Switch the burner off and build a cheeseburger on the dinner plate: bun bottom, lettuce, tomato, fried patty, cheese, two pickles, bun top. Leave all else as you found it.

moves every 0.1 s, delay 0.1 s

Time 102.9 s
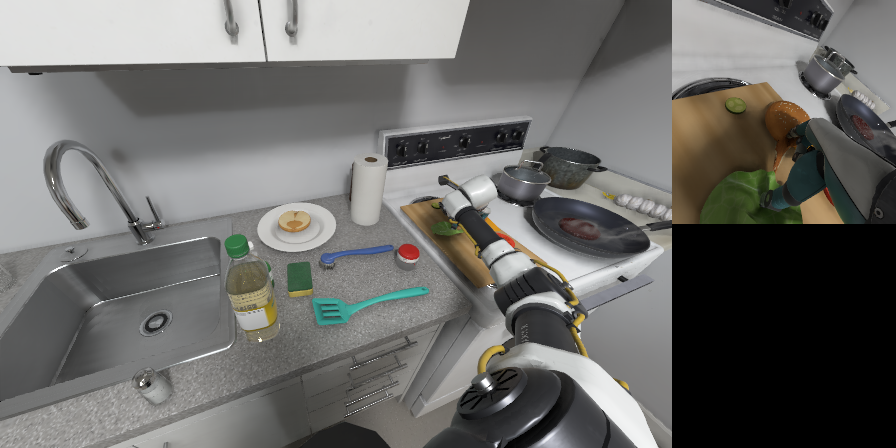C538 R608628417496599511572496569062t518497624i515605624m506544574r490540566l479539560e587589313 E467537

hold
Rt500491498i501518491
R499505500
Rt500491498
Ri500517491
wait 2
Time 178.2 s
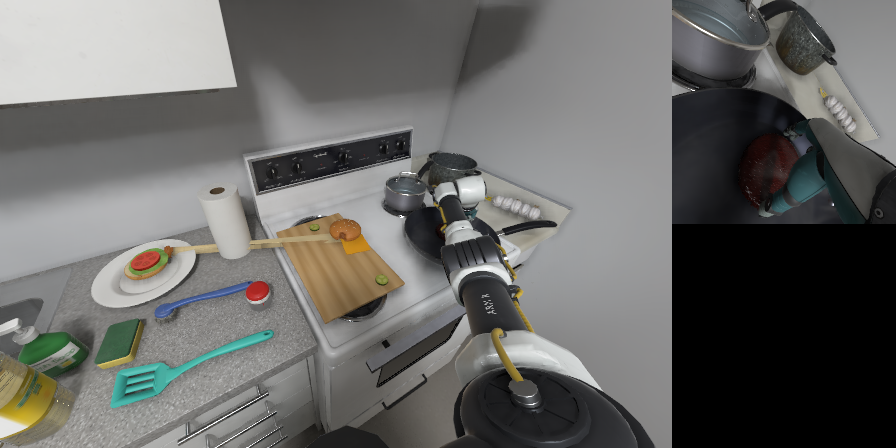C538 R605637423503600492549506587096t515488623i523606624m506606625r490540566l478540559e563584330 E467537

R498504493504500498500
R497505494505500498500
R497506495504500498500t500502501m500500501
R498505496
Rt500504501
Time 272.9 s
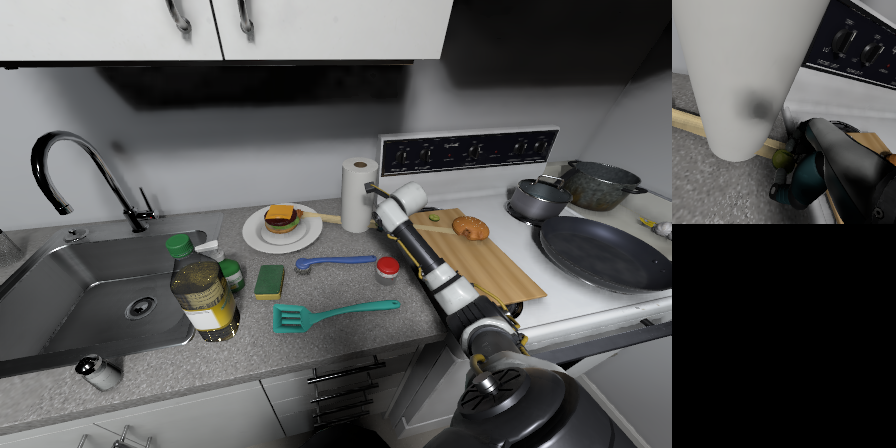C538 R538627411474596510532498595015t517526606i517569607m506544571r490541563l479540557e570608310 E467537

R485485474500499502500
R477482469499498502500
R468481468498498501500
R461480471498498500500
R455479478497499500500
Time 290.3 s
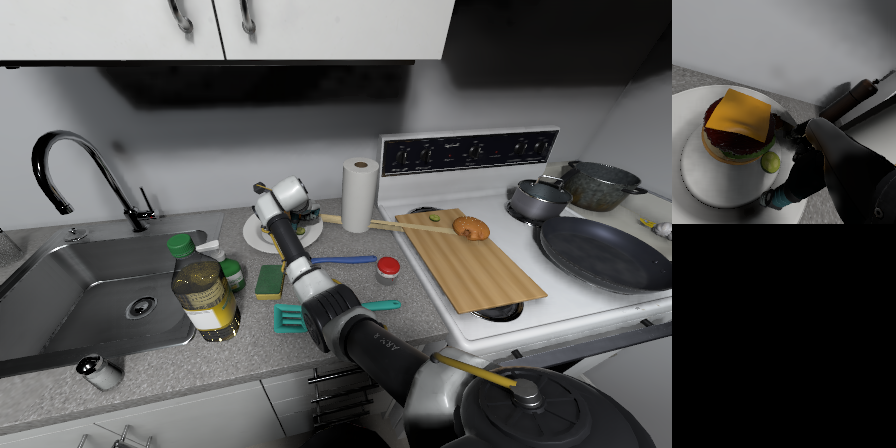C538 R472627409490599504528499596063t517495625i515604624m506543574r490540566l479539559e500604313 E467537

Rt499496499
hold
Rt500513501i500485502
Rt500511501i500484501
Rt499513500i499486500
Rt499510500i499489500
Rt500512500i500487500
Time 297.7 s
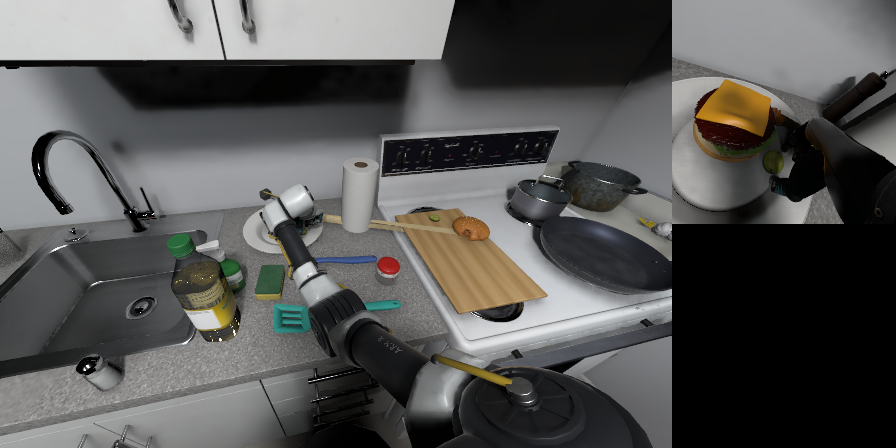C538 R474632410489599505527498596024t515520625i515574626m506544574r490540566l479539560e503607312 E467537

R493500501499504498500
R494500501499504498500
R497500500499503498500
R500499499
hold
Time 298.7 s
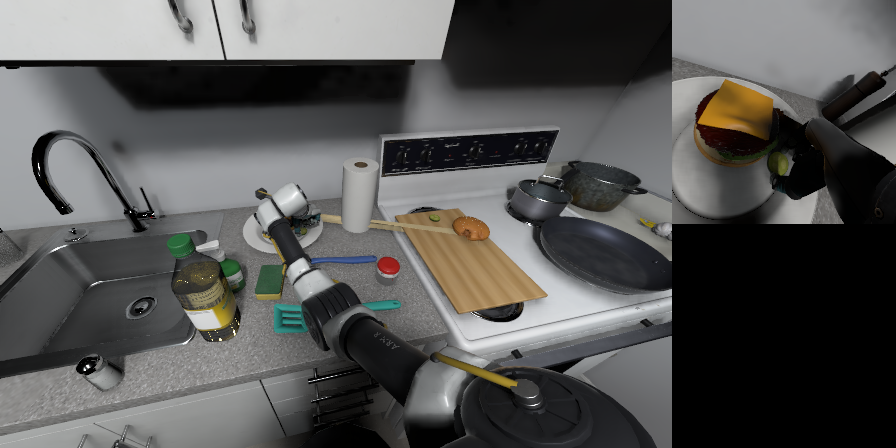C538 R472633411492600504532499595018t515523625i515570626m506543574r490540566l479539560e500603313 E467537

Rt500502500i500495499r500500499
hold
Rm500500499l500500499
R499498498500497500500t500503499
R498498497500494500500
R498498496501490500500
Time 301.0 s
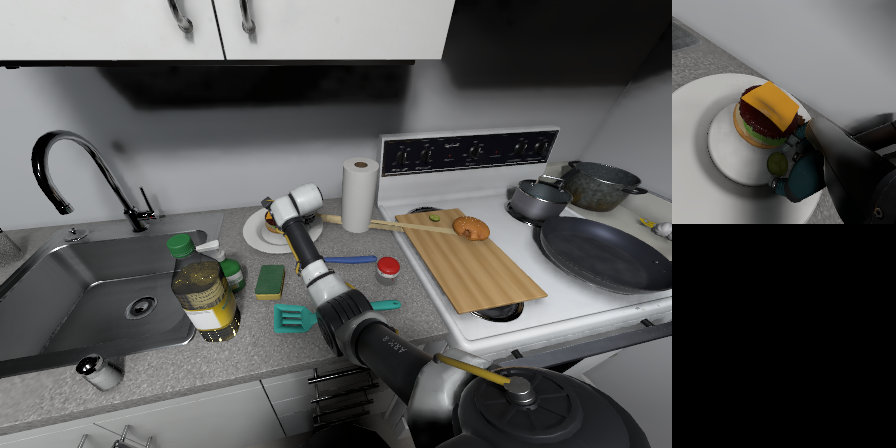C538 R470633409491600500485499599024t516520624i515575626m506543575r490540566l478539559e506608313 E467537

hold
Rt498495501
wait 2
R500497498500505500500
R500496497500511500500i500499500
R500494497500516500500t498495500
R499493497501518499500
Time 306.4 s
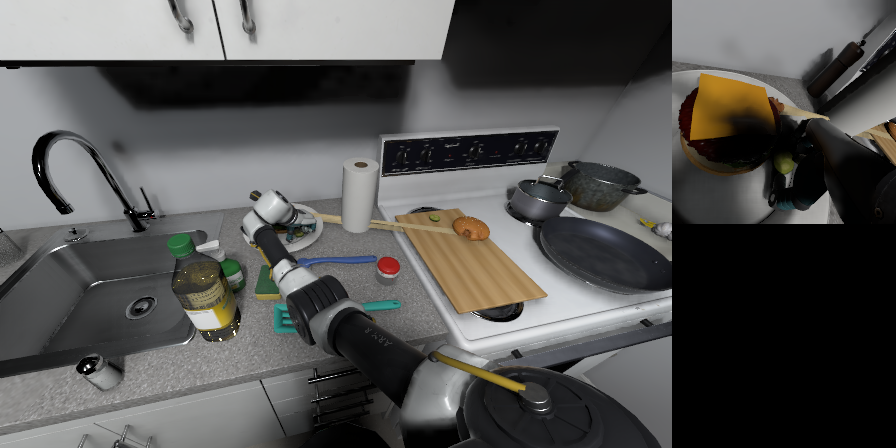C538 R471638408496600506560498580025t516519606i516575608m506543575r490540566l478539559e494598313 E467537

hold
Rt500501501i500498500
Rt501510500i501495500
hold
Rt501506500i501495500
Rt500499500i500495500
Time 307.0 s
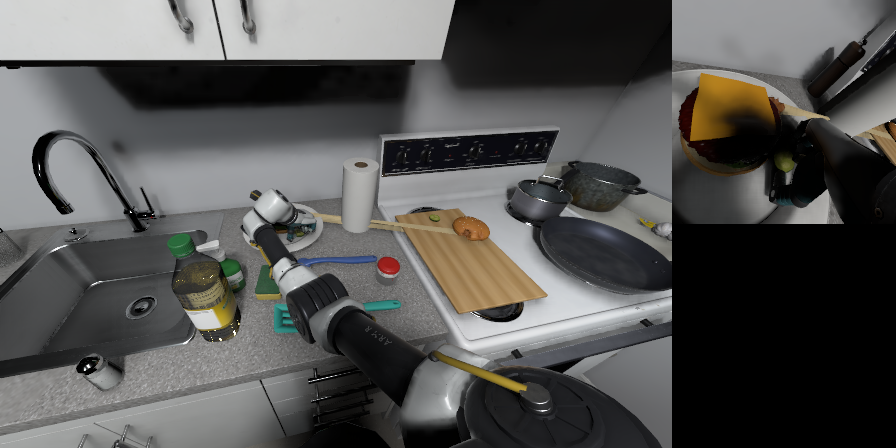C538 R471638409496600505560499580018t517525606i517571608m506543575r490540566l478539559e494597314 E467537

Rt500499500i500495500
Rt500502500
Rt500504500
Rt500501499i500498499m500500499
Rt500501499m500500498r500500499l501500499
Rm500500497r500501498
hold
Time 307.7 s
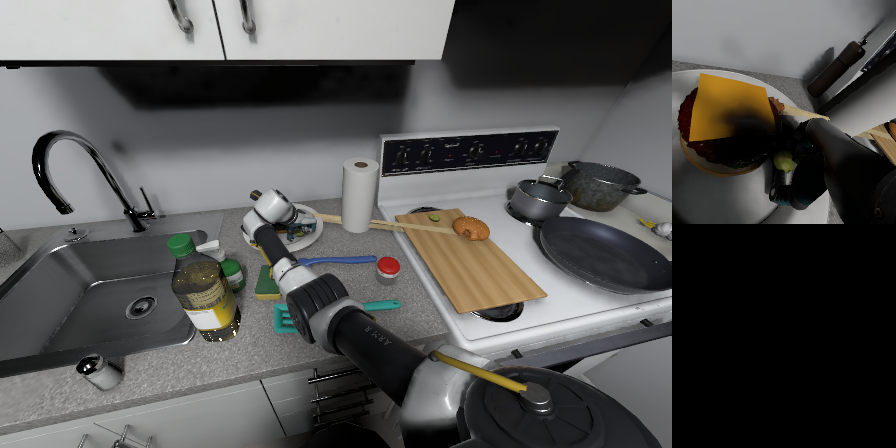C538 R471638409496600505560499580017t517524606i517568608m506544573r490540565l479539558e494597314 E467537

Rl500500499
hold
Rr499500499
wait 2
R500497498
R500496498
R500494499
R500491499
R500487498
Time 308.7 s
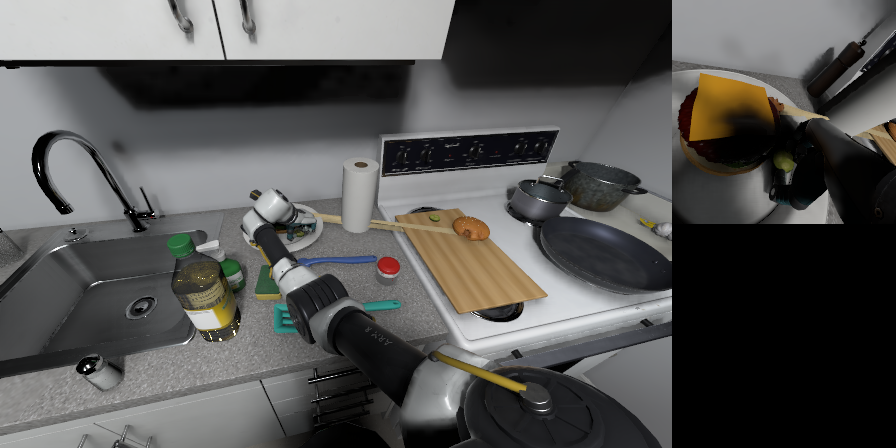C538 R471637408496600505560499580016t517524606i517568608m506543572r490541563l479539558e494597314 E467537

R501485498501499501500
R501484498501496501500
R501484498501494502500r500500501
R500482498501492502500
R500481499501490503500
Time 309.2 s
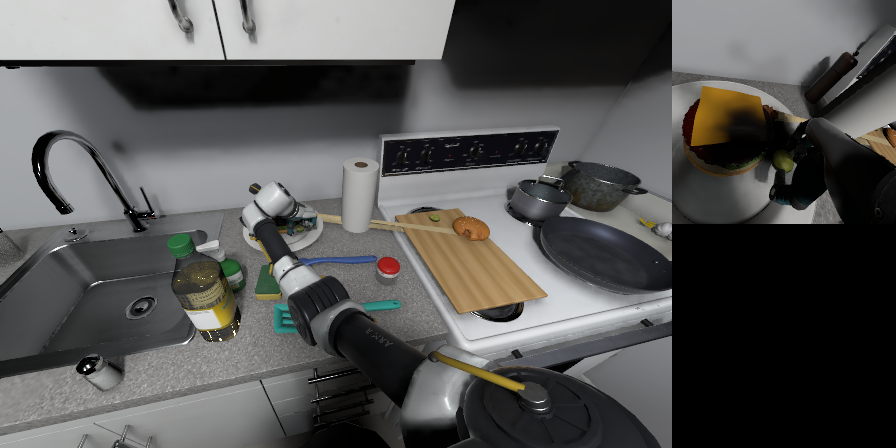C538 R471631408494600506557499582016t517524606i517568608m506543572r490541564l479539558e494599313 E467537

R498480501502489503500
R496481504502488503500
R493484508502488503500
R491489511502489503500
R489494513501490503500
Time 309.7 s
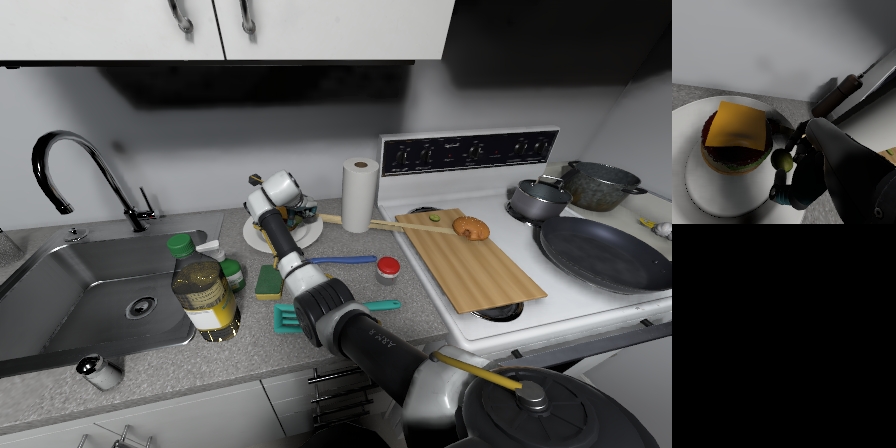C538 R469623410487599507540499592016t517524606i517568608m506543572r490541564l479539558e497600314 E467537

R488497514501490503500
R487498515502491503500
R487500515502492503500
R488501513501493502500
R490501512501495502500
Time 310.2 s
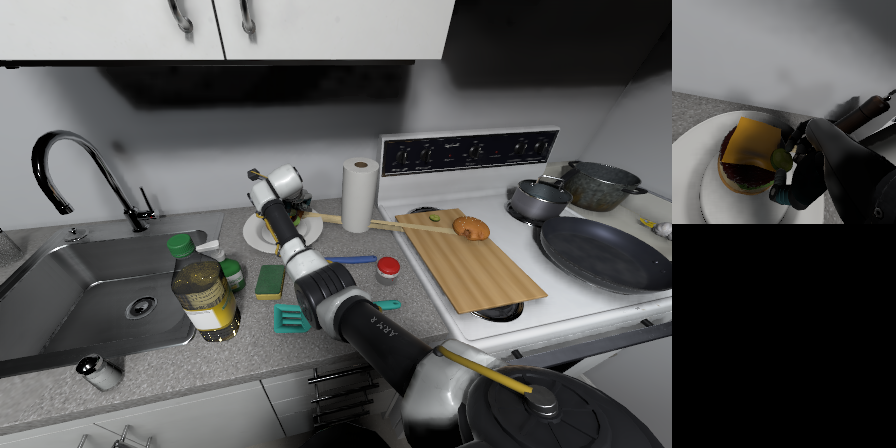C538 R463622418482598506524499597016t517524606i517568608m506543572r490541564l479539558e497593319 E467537

R491503510
R493504508
R495505504
R497504501m500500501
R499502499t500498500i500501500l500500501
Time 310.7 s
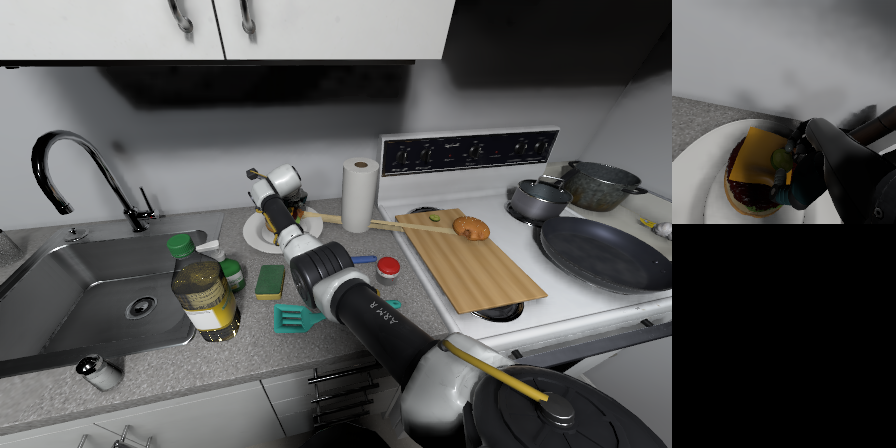C538 R459625424480598505520499598016t517524606i517568608m506543572r490541564l479539558e495584322 E467537

Rt499495500i499505500m500500502r500500501l500500502
Rt499494500i499507500m500500502r500500502
hold
hold
hold
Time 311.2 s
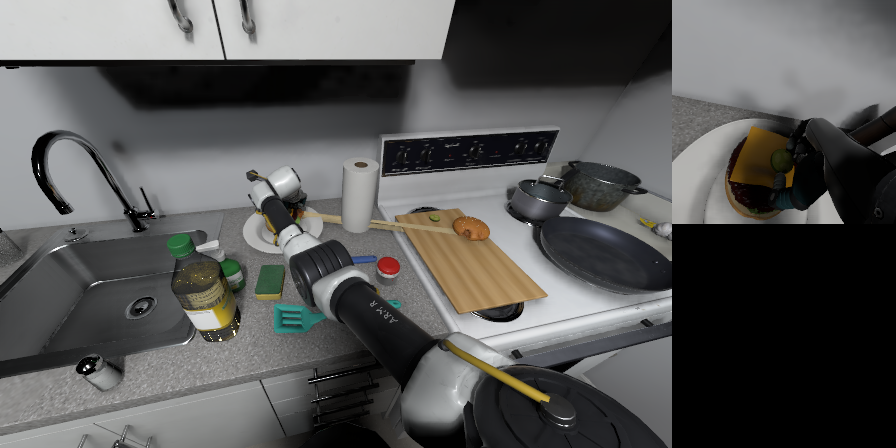C538 R458626424480598506520498598025t516519606i516574608m506543574r490541566l478539559e495584322 E467537

hold
hold
hold
R501498498
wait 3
R500495497
R500491497
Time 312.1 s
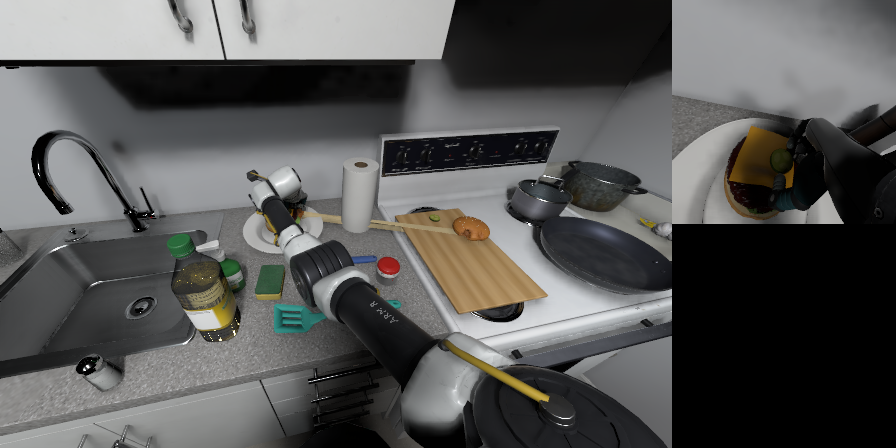C538 R459626424480598506520498598026t516518606i516575608m506543574r490541566l478539560e495584322 E467537

R502484495
R506479493500500499500
R512481487499500499500
R517486481498499498500
R523489474
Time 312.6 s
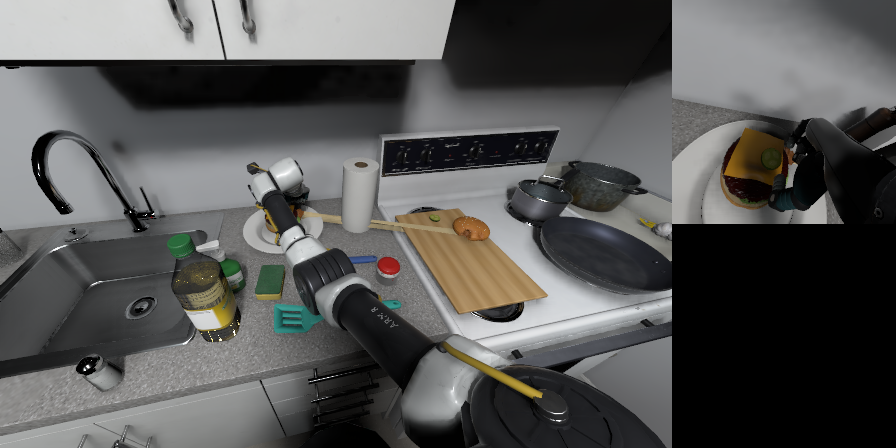C538 R462618420480598505520499598026t516518606i516575608m506543574r490541566l478539560e496588321 E467537

R528489468498499499500
R534490464497499500500
R539490462
R543491462498499500500
R546491464
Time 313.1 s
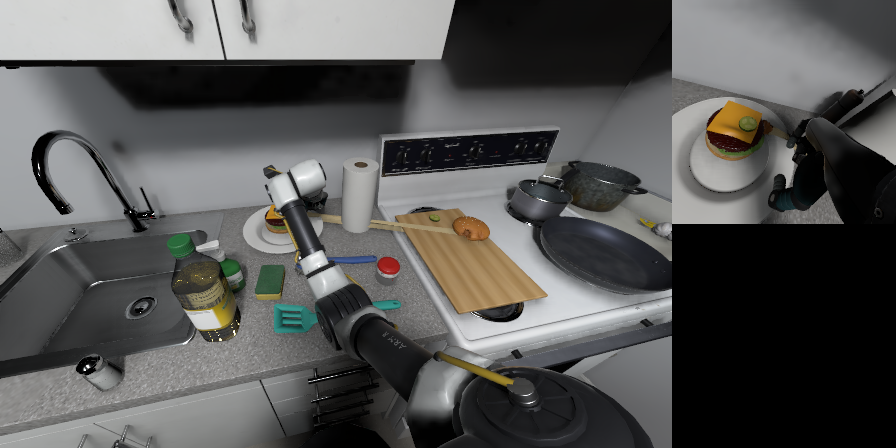C538 R479614404481598502518501598026t516518606i516575608m506543574r490541566l478539560e506606315 E467537

R549491468
R551490473500500500500
R554490478501501500500
R555491483502501499500
R556495491503501498500
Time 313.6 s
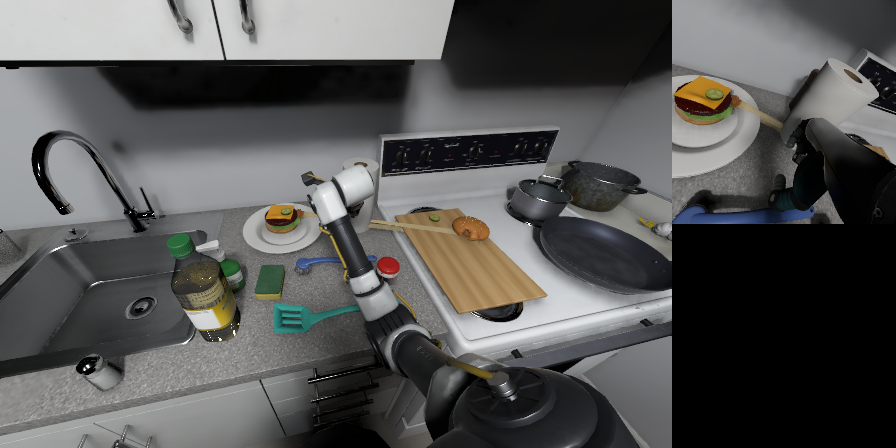C538 R504610391481598504519500598026t516518606i516575608m506543574r490541566l478539560e530617311 E467537

R556501498502501497500
R552509508501501497500
R548516516
R546519524500501499500
R546517528500502500500
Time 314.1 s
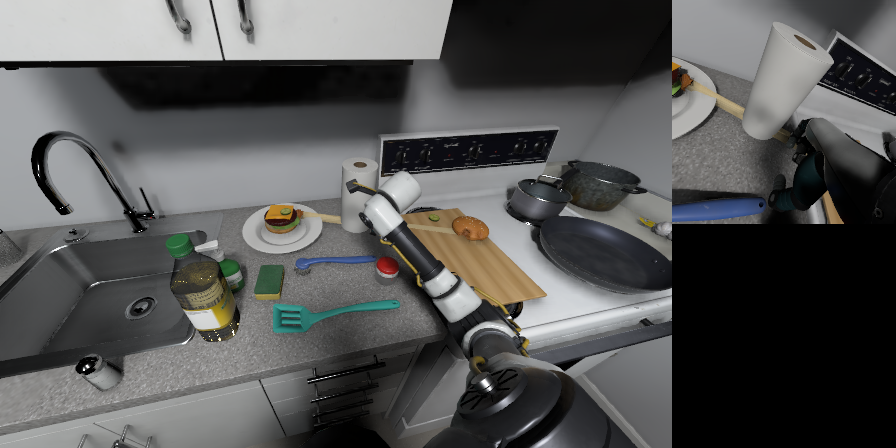C538 R531615395485599506520497598026t516518606i516575608m506543574r490541566l478539560e570609309 E467537

R546512531501502500500
R546507532501502499500
R547502533501502499500
R548499532501502499500
R549498529501502498500
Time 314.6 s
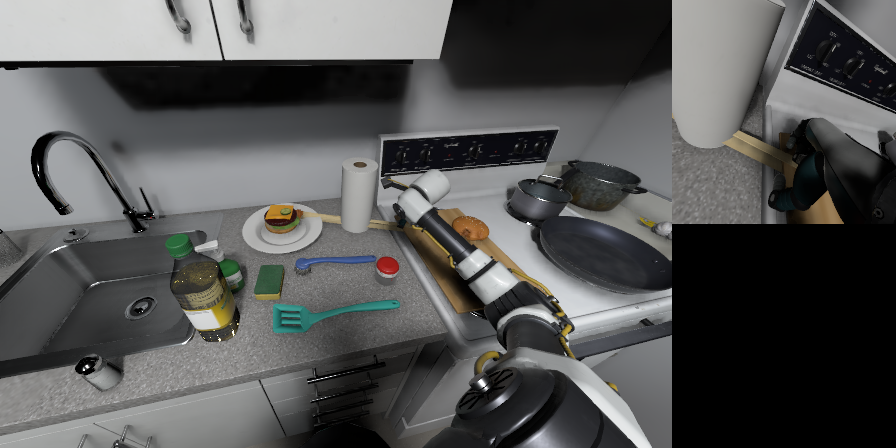C538 R555620411486599506523497597026t516518606i516575608m506543574r490541566l478539560e584596310 E467537

R549499526
R548499523
R546501519
R541504514500500499500
R535507510499499499500
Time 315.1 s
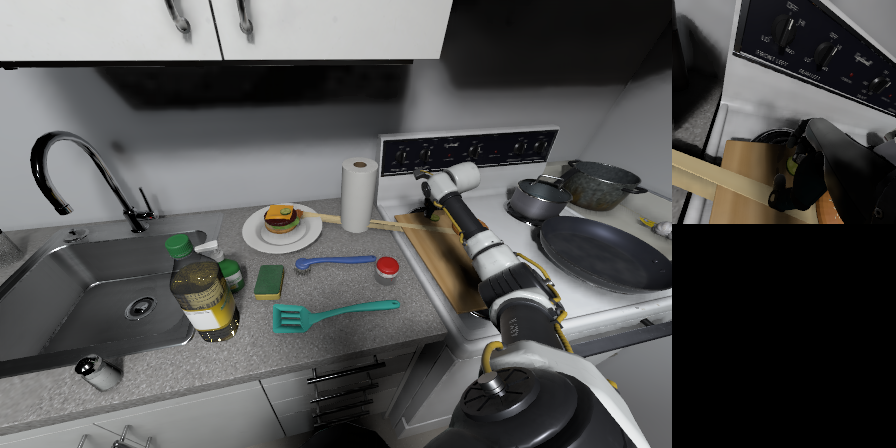C538 R579621424487599507525497597026t516518606i516575608m506543574r490541566l478539560e581590316 E467537

R524509506499499500500
R516511502499499500500
R507507499
R502502498
hold
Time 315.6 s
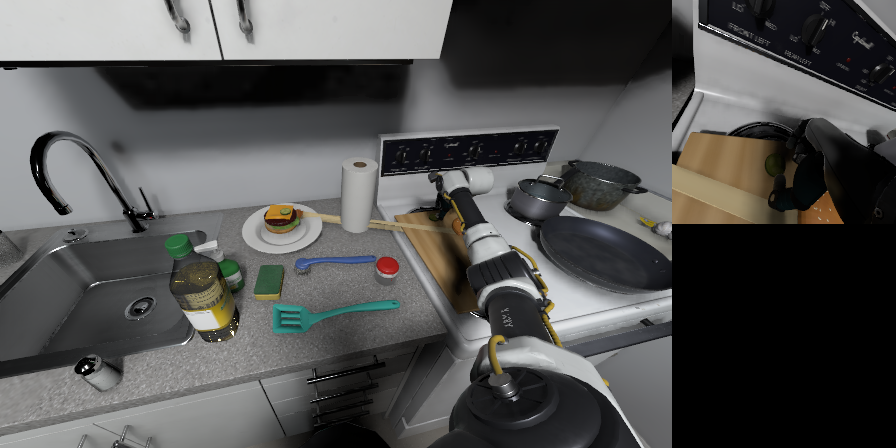C538 R589626426487599504523499597026t516518606i516575608m506543574r490541566l478539560e576588321 E467537

hold
R499498498
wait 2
R499503498
R499508499
R499511499
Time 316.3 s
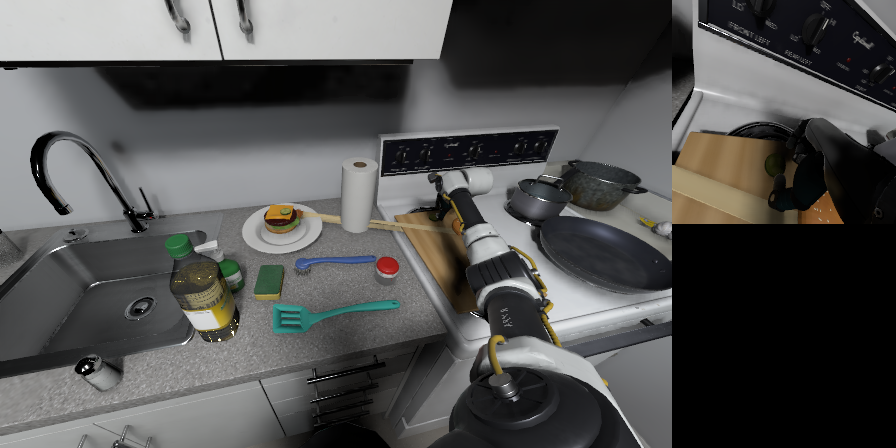C538 R589626426487599505523498597026t516518606i516575608m506543574r490541566l478539560e576588321 E467537

R499509498
R499508498
R499506498
R499504498
R500502497
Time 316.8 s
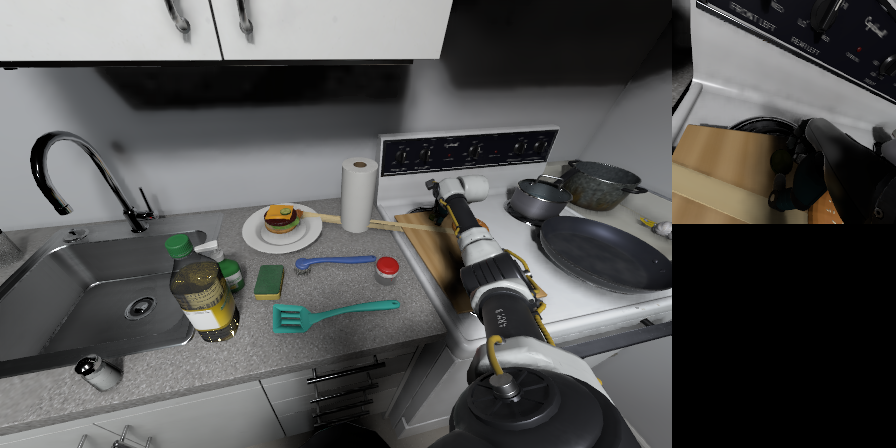C538 R589632427487599504523499597026t516518606i516575608m506543574r490541566l478539560e573589321 E467537

hold
Rt501500501
hold
hold
R499500498499500501500t499499501
R498500498498500501500t500504500i501495500
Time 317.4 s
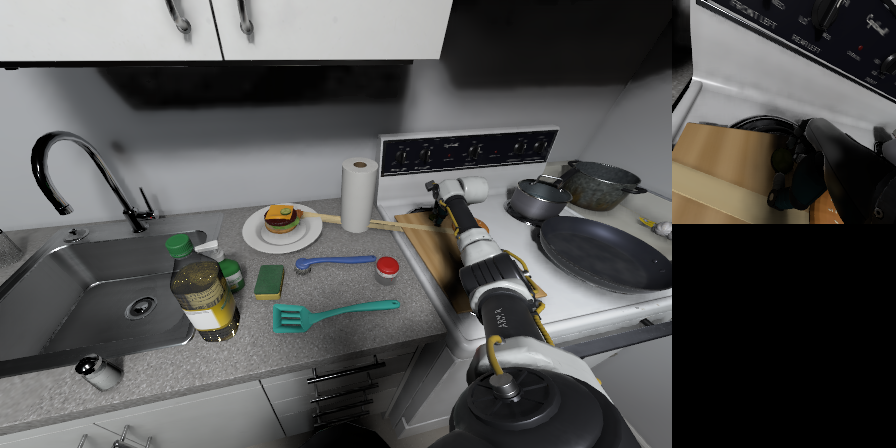C538 R590633427487599504523499597025t517519606i516575608m506543574r490541566l478539560e573590322 E467537

hold
Rt500505500i501495500
Ri501495500
Ri500495500
R499499498
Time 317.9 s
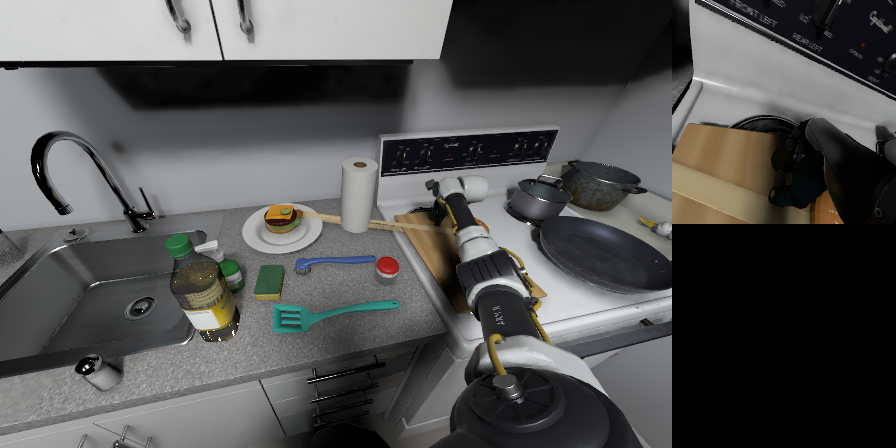C538 R589633427486599503523500597019t517522606i517569608m506543574r490541566l478539560e572589323 E467537

Rt500504500
Rt500505500
hold
Rt500501499
Rm500500499r500500499l501500499
Rm500500498r500500498
Rl500500498
Rm500500498r500500498
Rl500500499
hold
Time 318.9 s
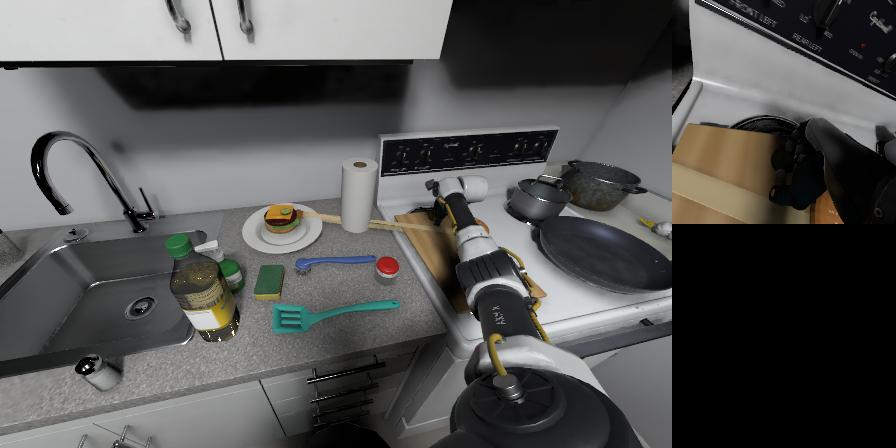C538 R589633427486599503523500597017t517524606i517568608m506543571r490540564l478539557e572589323 E467537

hold
R499498497
R499497497
R499494497t500501500
R498490498
R495484497
R491480497
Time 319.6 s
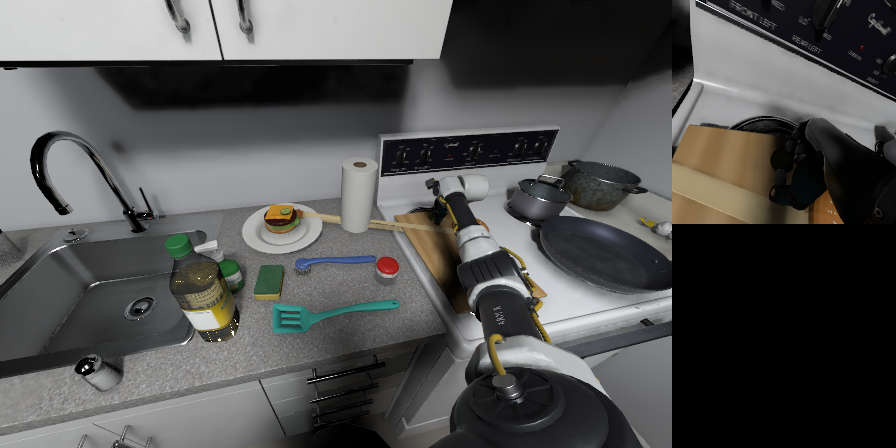C538 R589632427486599503523501597016t517524606i517567608m506543571r490540563l478539557e572588323 E467537

R484480495
R476481493m500500501
R467484490r500500501
R460487487
R455491482499501501500
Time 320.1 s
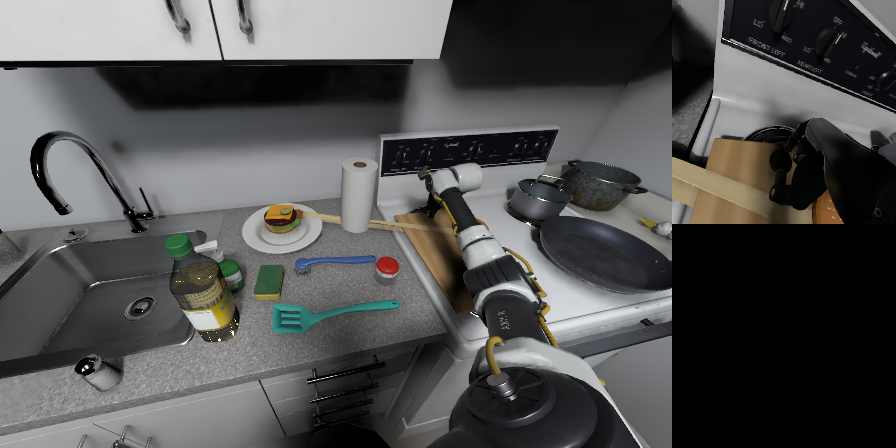C538 R579623425487599503523500597016t517524606i517567608m506543572r490540564l478539557e575590320 E467537

R451492478
R450494474499500502500t500501500i500499500
R453496472t500504500m500500502r500500502l500500502
R469497480t500501500m500500501r500500501
Rt500501500m500500502r500500501
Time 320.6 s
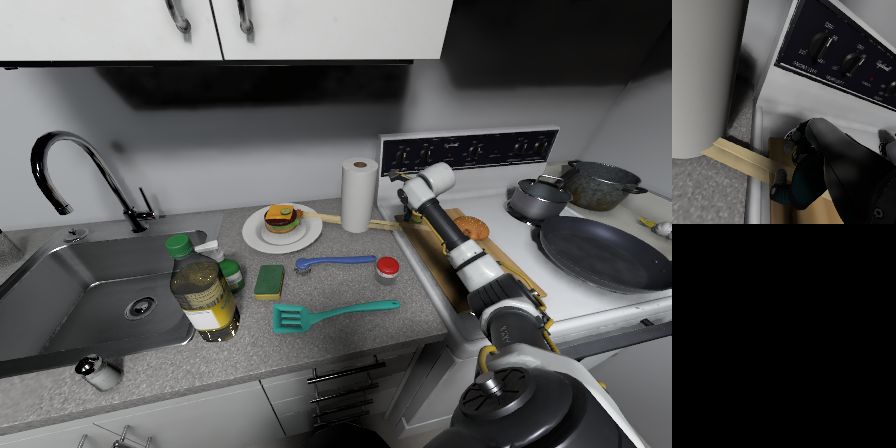C538 R556620414485599503524501597014t517526606i517566608m506543573r490540565l478539558e578597314 E467537

Rm500500501l501500500
Rm500500499
R499498499500500500500r500500499
Rt501496506i499505508m500500499
Rt501486515i497519516m500500501
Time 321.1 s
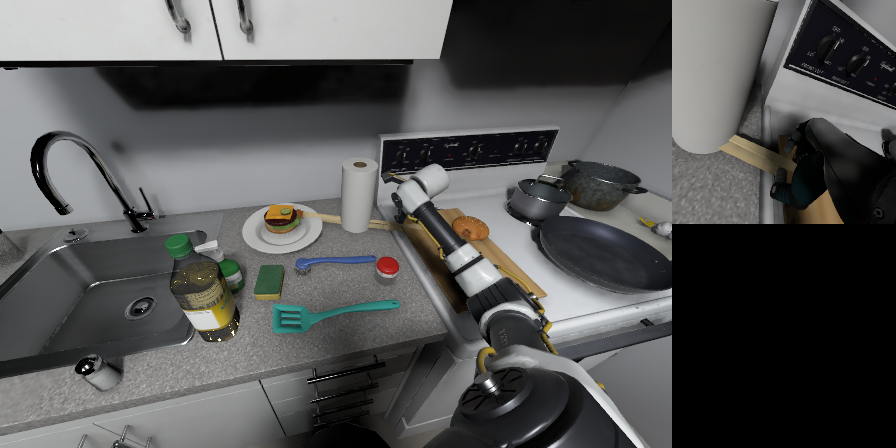C538 R553620412485599502524502597012t517527606i517565608m506543573r490540565l479539559e577598313 E467537

Rt502472517i498533515r500500501
Rt499470511i499532507
Rt498477502i501519500l500500501
Rt497488499
Rt498494498i500502499
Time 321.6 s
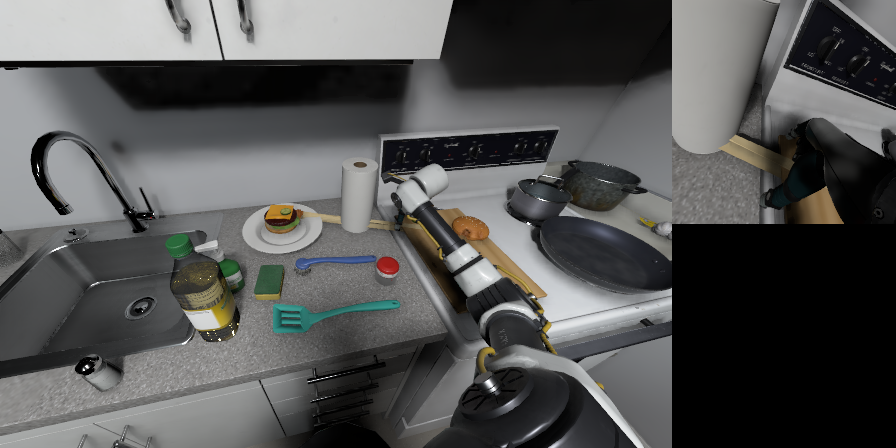C538 R553620412485599502524502597065t517494625i515604624m506543574r490540566l479539559e577598313 E467537

Ri500501500
hold
hold
hold
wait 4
R507496501502503501500t500507502i500493502
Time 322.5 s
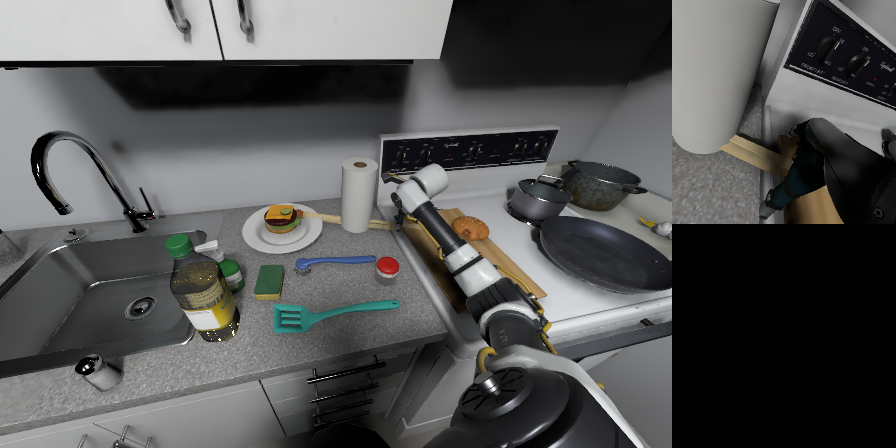C538 R553620412485599502524502597072t515488623i515606624m506543574r490540566l479539560e577598313 E467537

R515493504504506503500t500516502i500483502
R522492509506508504500i500484501
R526493512507509504500i500489500
R530498514506509506500i500490500
R533504512504508508500i500488500
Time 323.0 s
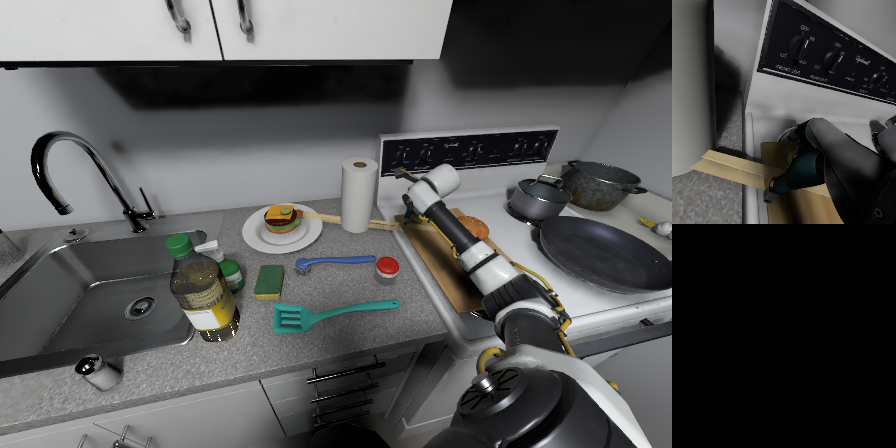C538 R561618417481598511534496594047t515503626i515588625m506543574r490540566l479539560e583594312 E467537

R536506508503506508500t500501498i500489500
R535506504502505508500t500507499i500488500
R528507501501503507500t500510500i500488500
R518508499501502505500t500511500i500494500
R508505498t500511500i500495500
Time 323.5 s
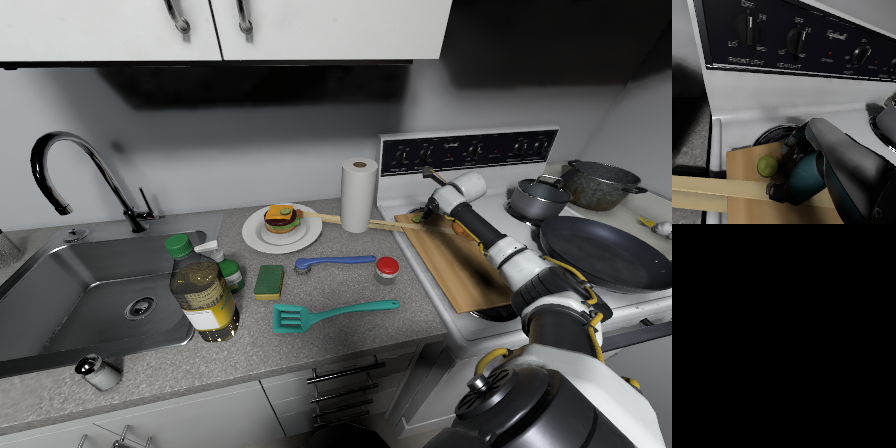C538 R577622421469593517544498590031t515510624i515570626m506543574r490540566l479539560e591586309 E467537

R502501498500501501500t500510500
Rt500511500
R499498499500500500500t500503499i500494498
Rt501512497i502486496m500500498r500500498l500500498
Rt500503499i500497499m500501500r500499500l500500499
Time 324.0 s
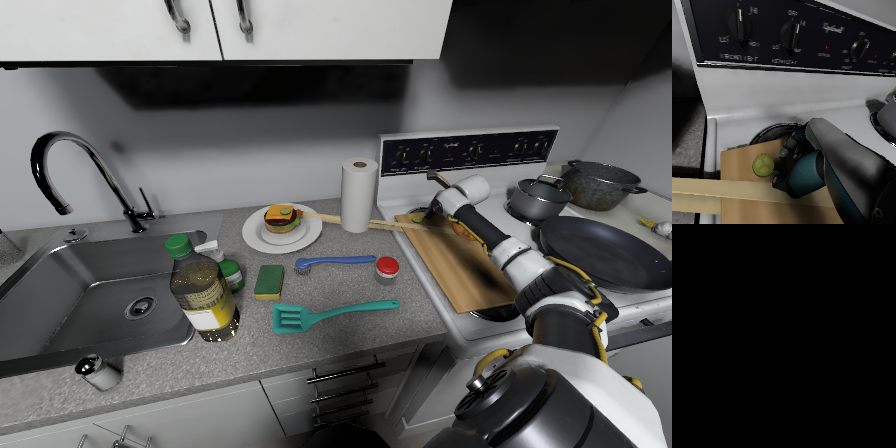C538 R579623421467593518545499590013t515525624i516563625m506543574r490540566l479539560e592585309 E467537

R499500498500499500500t500510498i501495498m500500499r500500498l500500498
R498502499500497500500t500513497i501491497m500500497r500500497l501500497
R498505499499497500500t499498502i499507502m500500501r500500501l500500501
R498507499
R499507498500499500500m500500502r500500502l500500502
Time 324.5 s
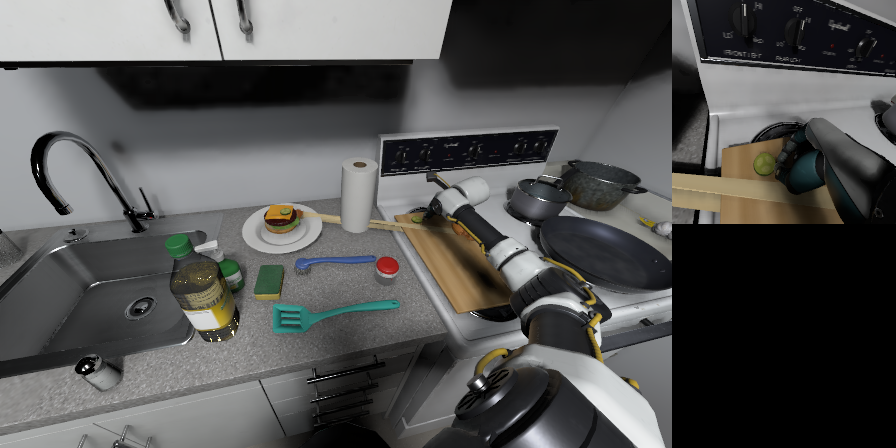C538 R579625422466593516542500591001t515535623i516558624m506543572r490540564l479539558e591587309 E467537

R499505498m500500501r500500501l501500501
R499502498t500498500
R497500499
R494499500500501500500
R491499501
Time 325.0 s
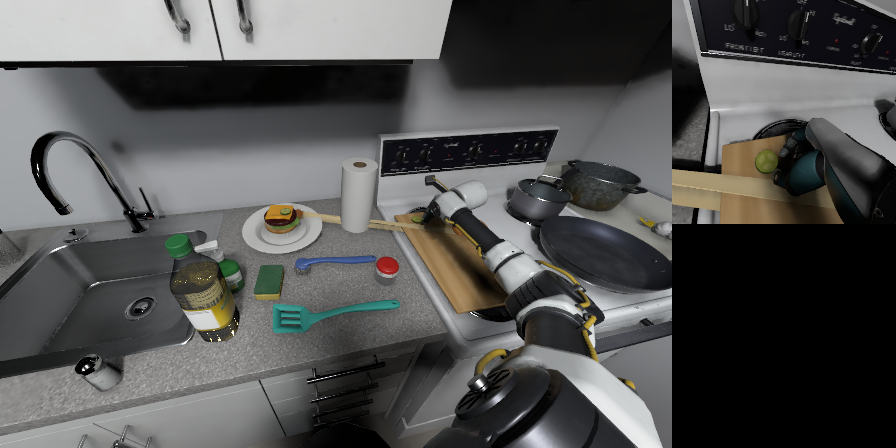C538 R578628422466593516541499591010t515529625i515565625m506544574r490540566l479539560e589588309 E467537

R488499502500501500500
R485499503500502500500
R484499503
R482499504500502500500t501499500
R483499504
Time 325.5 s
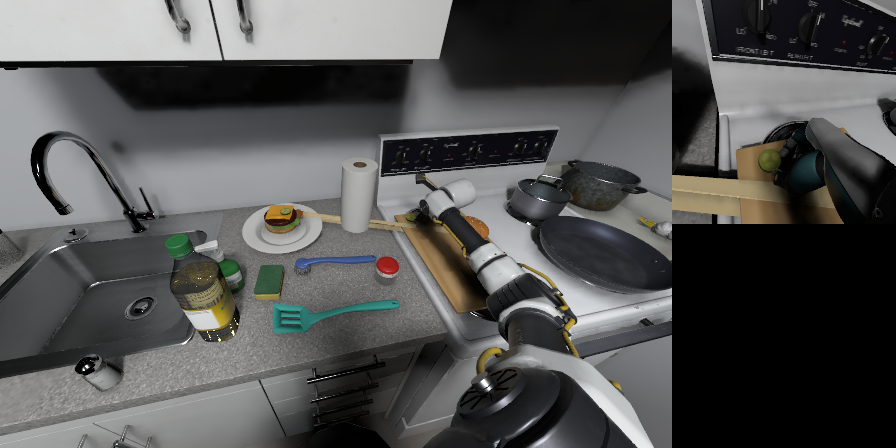C538 R572628424467593516543500590010t515529625i515565625m506544574r490540566l479539560e584593312 E467537

R483499503501502500500
R486498502
R488498502500501500500
R492498501
R494498500
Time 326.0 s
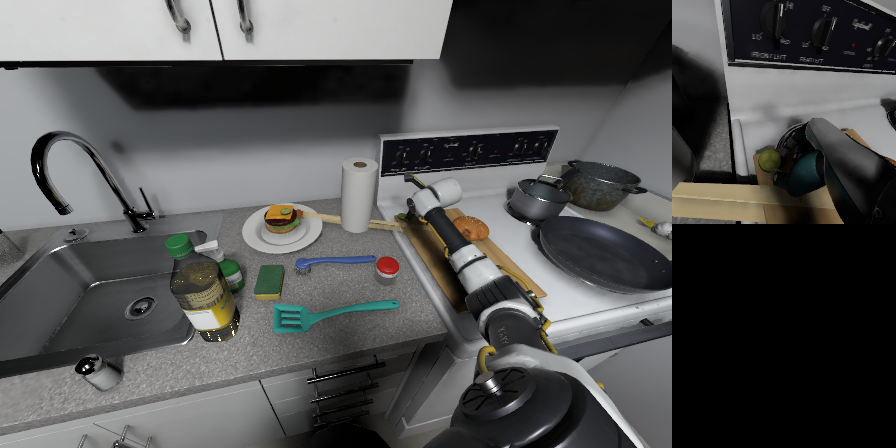C538 R565628426467593517546500589011t515528624i515565625m506544574r490540566l479539560e577597314 E467537

hold
R499498499
hold
Rt499501500
hold
hold
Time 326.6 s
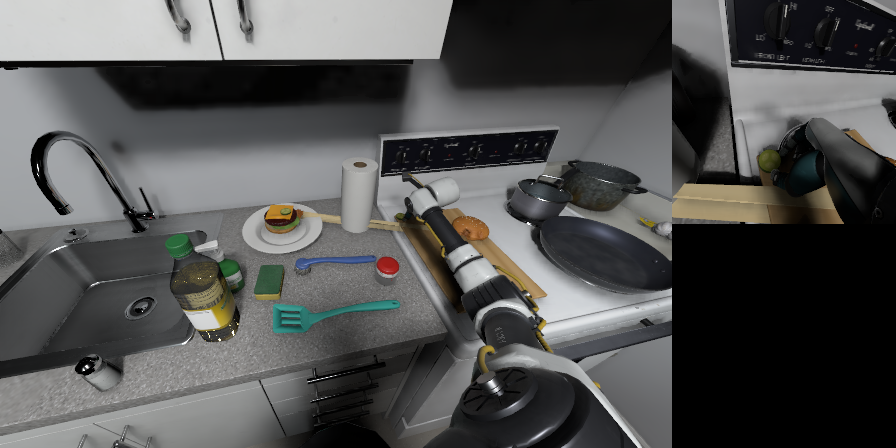C538 R564628426467593517546500589011t516528625i515565625m506544574r490540566l479539560e575598315 E467537

R498499499
R497499499
R495499500
R494499501
R494499501
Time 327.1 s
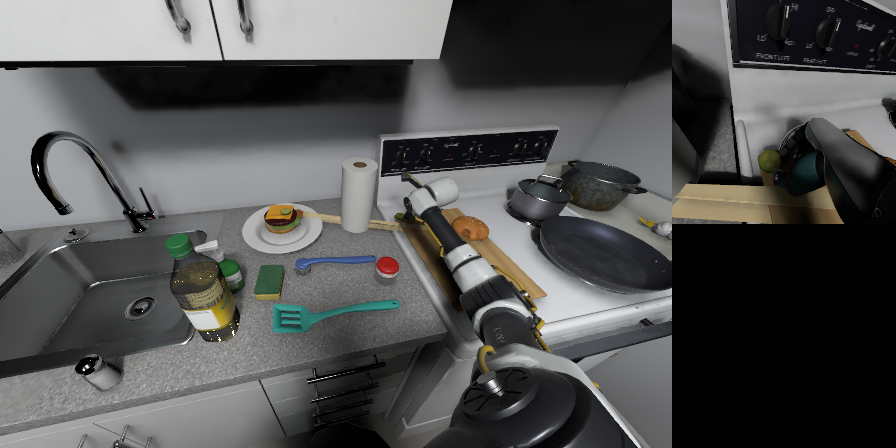C538 R563628426467593517546500589010t514529624i515565625m506544574r490540566l479539560e574598315 E467537

R496499500t500494500i499506500
Rt501486500i500511500
Rt501484500
Rt500486499i500506500
R499498498t500491499
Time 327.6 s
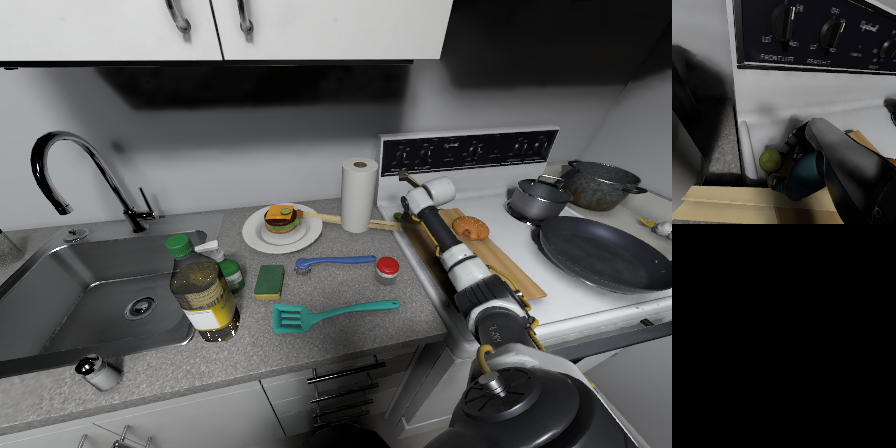C538 R561628427467593517546500589025t516519624i515574626m506544574r490540566l479539560e573599316 E467537

Rt499495499
Rt499500500
R497497500501502499500t500505501
R495497501501504499500t500506501
R492498502501505500500t500505501
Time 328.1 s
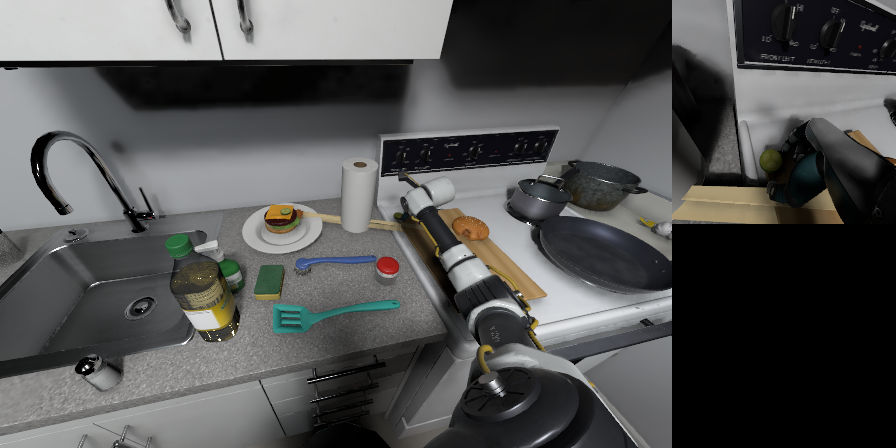C538 R561628427467593518546499589032t515512624i515576626m506544574r490540566l479539560e572599316 E467537

R493498503501505500500
R494498502500504500500
R495498501500503500500
hold
hold
